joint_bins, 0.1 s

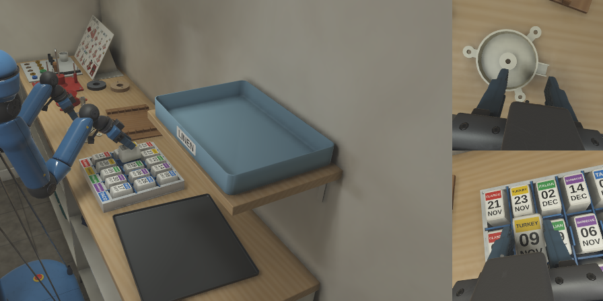R joints -35 8 117 -23 -89 29, 528 -5 144, 66 -1 -75, -1 -100 0, 45. L joints 30 -7 135 12 -108 -25, 398 350 111, 39 0 -92, 0 -100 0, 55. Torso joints 712. Base. Camera 21 -1544 1141, 45 71 -54, 86 -51 6

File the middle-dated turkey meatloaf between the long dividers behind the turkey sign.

127 128 128 128 128 129 115 128 128 128 128 128 128 149 128 128 128 128
